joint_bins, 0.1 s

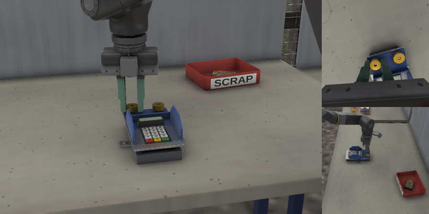R joints -14 42 70 0 68 -129, 625 75 55, 0 0 -100, -60 -80 0, 24. Torso joints 384. Base. Camera -78 519 390, 74 -55 -38, -60 -80 -1

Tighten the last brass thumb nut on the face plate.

128 128 128 128 128 171 0 128 128 128 128
